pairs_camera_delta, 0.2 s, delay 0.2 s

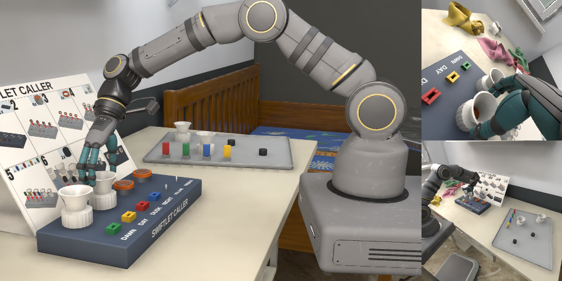R -215 67 905, -2 97 25, -39 22 -89, 65, tips 13 0 105, 20 77 105, 6 78 105. Base. Camera 395, 1 -97 -24

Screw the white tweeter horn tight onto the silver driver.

position x=+1 y=+0 z=+2 rotation rx=-0.2 ry=-23.8 rz=-6.4 grip=-14 thumb thumb_x=+0 thumb_y=+7 thumb_z=+0 index index_x=+0 index_y=-9 index_z=+0 middle middle_x=+0 middle_y=-9 middle_z=+1 | base forward=+0 left=+0 turn_left=+0.0
